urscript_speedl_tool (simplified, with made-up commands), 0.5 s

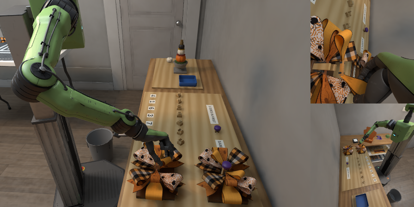R 34 611 568, 41 78 -48, 68 8 72, 28, tips 16 23 124, 24 67 125, 6 66 125, -10 43 56. Base. Camera 1593, 0 54 84, 100 0 0

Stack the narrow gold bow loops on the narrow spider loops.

speedl(in_tool([0.009, 0.000, 0.012, -0.03, -0.03, 0.03]), a=5)
rq_move(219)
set_thumb([0.000, 0.000, 0.000])
set_index([0.000, 0.000, 0.000])
set_middle([0.000, 0.000, 0.000])
set_ring([0.000, 0.000, 0.000])
set_base([0.000, 0.000, 0.002])
